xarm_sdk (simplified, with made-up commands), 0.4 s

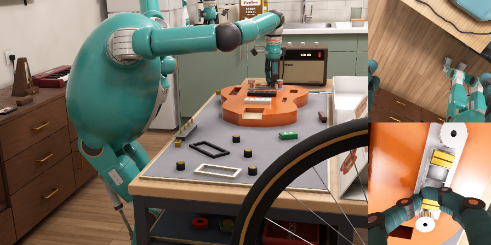R 554 15 939, -2 4 -100, -16 99 5, 8, tips 0 -16 145, 12 -1 142, -12 19 147. L 289 452 1055, 0 0 -100, 34 -94 0, 126, tips 0 75 145, 12 -74 147, -12 -74 147. Base. Camera 468 -1771 1324, -14 95 -29, 99 13 -4
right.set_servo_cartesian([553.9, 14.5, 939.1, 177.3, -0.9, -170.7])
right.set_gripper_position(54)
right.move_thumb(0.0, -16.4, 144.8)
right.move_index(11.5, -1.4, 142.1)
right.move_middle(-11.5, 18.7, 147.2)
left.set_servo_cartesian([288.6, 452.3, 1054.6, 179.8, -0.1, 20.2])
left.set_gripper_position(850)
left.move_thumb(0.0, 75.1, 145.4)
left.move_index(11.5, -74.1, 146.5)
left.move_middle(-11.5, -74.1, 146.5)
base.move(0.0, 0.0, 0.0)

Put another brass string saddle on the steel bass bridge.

right.set_servo_cartesian([552.4, 13.3, 935.0, 176.3, 2.1, -170.7])
right.set_gripper_position(0)
right.move_thumb(0.0, -5.7, 140.7)
right.move_index(11.5, -1.7, 141.9)
right.move_middle(-11.5, 3.4, 141.8)
left.set_servo_cartesian([288.9, 452.2, 1054.7, 179.8, -0.1, 20.1])
base.move(0.0, -0.2, 0.0)
